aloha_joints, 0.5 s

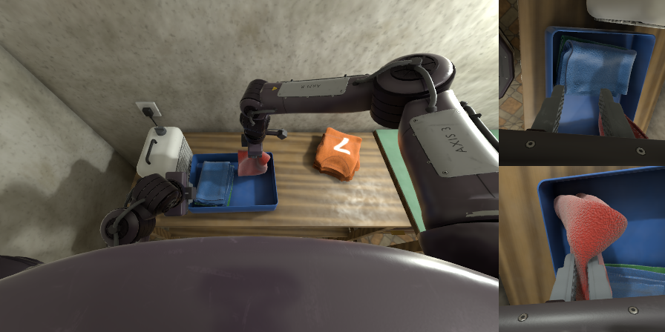R joints 90 9 -114 78 -64 -1 69, 520 -18 162, 11 0 -99, -99 -1 -11, 11. L joints -32 -1 3 143 -40 -88 -51, 337 191 211, 38 1 -93, 93 2 38, 38. Torso joints 826. Base. Head 0 60. Camera 121 1 760, 50 0 -87, 0 -100 0
[-0.565, -0.014, 0.048, 2.500, -0.694, -1.541, -0.896, 0.34, 1.572, 0.157, -1.998, 1.360, -1.111, -0.020, 1.211, 0.10, 0.826, 0.000, 0.000, 0.000, -0.001, 1.048]

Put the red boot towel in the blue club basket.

[-0.564, -0.016, 0.048, 2.501, -0.693, -1.542, -0.897, 0.34, 1.524, 0.181, -2.010, 1.443, -1.085, -0.100, 1.262, 0.06, 0.826, 0.000, 0.000, 0.000, 0.000, 1.047]
